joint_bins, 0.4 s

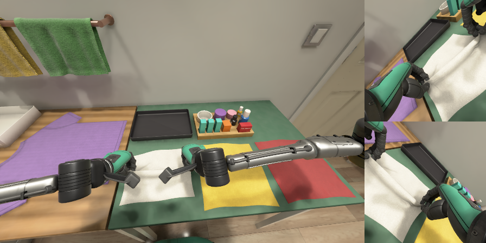R joints 83 47 -102 136 28 -78 88, 377 -56 827, 0 0 -100, 98 18 0, 0, tips 15 45 122, 23 56 125, 5 54 123, -11 43 56, -22 42 51. L joints 79 71 -100 143 27 -66 77, 372 154 824, -1 1 -100, -99 17 1, 0, tips 17 -46 121, 24 -58 125, 5 -55 124, -10 -43 56, -22 -42 51. Torso joints 228. Base. Head -5 36. Camera 149 -8 1282, 71 -7 -70, -9 -100 1

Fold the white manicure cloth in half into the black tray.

130 128 132 128 135 126 127 0 128 128 128 128 128 128 128 128 128 128 128 128 128 128 128 131 126 131 128 137 124 124 0 128 128 128 128 128 128 128 128 128 128 128 128 128 128 128 128 128 128 128 128 128
